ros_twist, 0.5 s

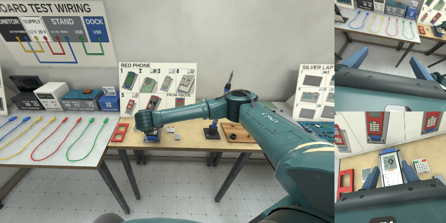R 569 -145 51, 65 -29 -71, -40 -91 0, 59. L 299 494 213, 79 -35 -50, -43 -90 -4, 110. Base. Head -22 38. Camera 109 -33 486, 73 -30 -61, -38 -93 0

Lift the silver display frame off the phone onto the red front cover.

right_twist: {linear: {x: 0.000, y: 0.000, z: -0.001}, angular: {x: 0.00, y: 0.00, z: 0.00}}
right_gripper: {position: 0.037}
left_twist: {linear: {x: 0.000, y: 0.000, z: 0.000}, angular: {x: 0.00, y: 0.00, z: 0.00}}
left_gripper: {position: 0.110}
cmd_vel: {linear: {x: 0.000, y: 0.000}, angular: {z: 0.000}}
head: {pan: 0.00, tilt: 0.00}
